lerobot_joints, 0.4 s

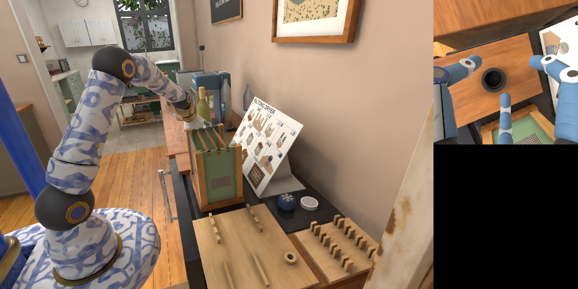R joints -41 31 11 94 -13 25 105, 461 465 115, 32 37 -87, 71 -70 -4, 74, tips 0 -45 147, 38 22 146, -39 22 147. Torso joints 536. Base. Camera 302 -471 539, 21 87 -44, 96 -27 -6
{"j1.pos": -40.9, "j2.pos": 31.4, "j3.pos": 11.2, "j4.pos": 94.3, "j5.pos": -13.3, "j6.pos": 25.5, "j7.pos": 104.8, "grip.pos": 52, "thumb_x.pos": 0.0, "thumb_y.pos": -45.1, "thumb_z.pos": 146.8, "index_x.pos": 38.5, "index_y.pos": 22.2, "index_z.pos": 146.3, "middle_x.pos": -38.9, "middle_y.pos": 22.1, "middle_z.pos": 146.6, "t1.pos": 536.3, "forward.pos": 0.0, "left.pos": 0.0, "turn_left.pos": 0.0}

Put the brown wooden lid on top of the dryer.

{"j1.pos": -41.1, "j2.pos": 31.8, "j3.pos": 10.9, "j4.pos": 94.8, "j5.pos": -13.5, "j6.pos": 24.2, "j7.pos": 105.0, "grip.pos": 52, "thumb_x.pos": 0.0, "thumb_y.pos": -45.3, "thumb_z.pos": 146.8, "index_x.pos": 38.7, "index_y.pos": 22.4, "index_z.pos": 146.3, "middle_x.pos": -38.5, "middle_y.pos": 22.5, "middle_z.pos": 146.6, "t1.pos": 536.3, "forward.pos": 0.0, "left.pos": -0.1, "turn_left.pos": 0.0}
